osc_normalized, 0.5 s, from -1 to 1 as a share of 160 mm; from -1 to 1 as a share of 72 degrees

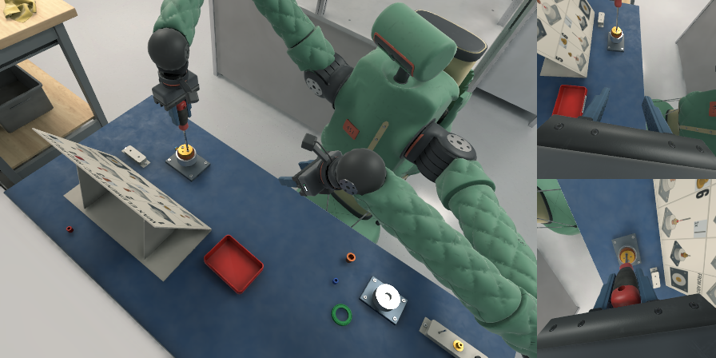R 628 -318 230, 0 0 -100, 99 14 0, 33. L 548 31 270, 0 -67 -75, -100 0 0, 58. Base. Camera 936 282 900, -43 -36 -82, -73 68 8

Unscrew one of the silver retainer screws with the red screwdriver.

[0.003, -0.004, -0.001, -0.002, -0.002, 0.775, 1.00, 0.000, -0.004, 0.000, 0.000, 0.000, 0.000, -0.05, 0.000, 0.000, 0.000]
